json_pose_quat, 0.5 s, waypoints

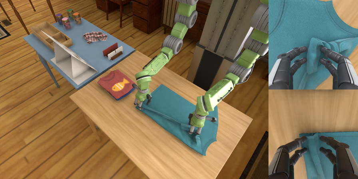R 463 -152 29, 0 0 -100, -100 0 0, 36, tips 18 -26 147, 18 26 146, -18 26 147, -18 -26 146. L 385 176 29, 1 0 -100, 86 52 1, 35, tips 18 26 146, 18 -25 146, -18 -26 146, -18 26 146. Base. Camera 934 279 972, -43 -46 -78, -70 71 -4
{"right": {"position": [0.463, -0.152, 0.029], "rotation": [0.000, -0.707, 0.707, -0.001], "gripper": 0.036, "thumb": [0.018, -0.026, 0.147], "index": [0.018, 0.026, 0.146], "middle": [-0.018, 0.026, 0.147], "ring": [-0.018, -0.026, 0.146]}, "left": {"position": [0.385, 0.176, 0.029], "rotation": [0.002, 0.491, 0.871, 0.002], "gripper": 0.035, "thumb": [0.018, 0.026, 0.146], "index": [0.018, -0.025, 0.146], "middle": [-0.018, -0.026, 0.146], "ring": [-0.018, 0.026, 0.146]}, "base": [0.000, 0.000, 0.000]}

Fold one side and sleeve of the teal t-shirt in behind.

{"right": {"position": [0.456, -0.153, 0.032], "gripper": 0.010, "thumb": [0.018, -0.015, 0.145], "index": [0.018, 0.012, 0.144], "middle": [-0.018, 0.012, 0.144], "ring": [-0.018, -0.012, 0.144]}, "left": {"position": [0.380, 0.173, 0.032], "gripper": 0.007, "thumb": [0.018, 0.014, 0.144], "index": [0.018, -0.009, 0.143], "middle": [-0.018, -0.011, 0.143], "ring": [-0.018, 0.011, 0.143]}}
